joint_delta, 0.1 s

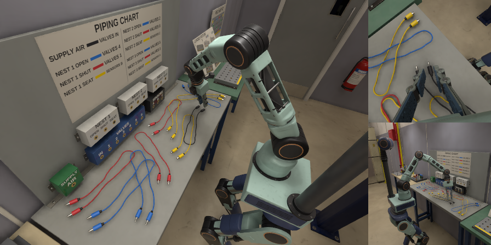R joints -12 36 -44 105 -1 46 89, 433 -281 73, -16 -39 -91, -92 39 -1, 25. Torso joints 328. Base. Camera 204 568 696, 27 -69 -67, -90 -43 8

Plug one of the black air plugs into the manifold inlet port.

R510521511506506472495500 B500500500
